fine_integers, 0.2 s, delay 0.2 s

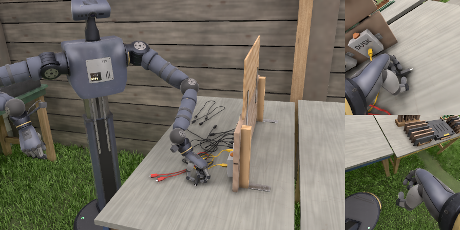R 387 -328 192, -26 33 -91, 95 -8 -31, 13, tips 18 27 106, 17 67 108, 6 43 74, -10 40 66, -21 39 60. L 629 250 0, 14 -16 -98, -70 -71 2, 14, tips 17 -27 107, 17 -68 107, 7 -44 75, -10 -40 66, -22 -39 59. Base. Camera 1694 -336 828, -84 38 -38, 43 90 -5
38675,-32828,19162,-20341,-17798,-313,1347,1770,2693,10621,1722,6744,10772,597,4334,7422,-1013,4031,6567,-2146,3922,5966,62892,25001,34,28080,-11442,2850,1382,1732,-2694,10652,1744,-6764,10731,664,-4388,7460,-1021,-3989,6575,-2156,-3936,5914,0,0,0

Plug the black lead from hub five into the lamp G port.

38670,-32817,19168,-20344,-17797,-311,1320,1763,2712,10619,1739,6740,10792,571,4366,7439,-1016,4065,6586,-2118,3928,5972,62868,25014,11,28083,-11444,2867,801,1732,-3094,10652,1744,-6364,10832,665,-4388,7385,-1026,-3983,6579,-2129,-3938,5915,1,0,-3
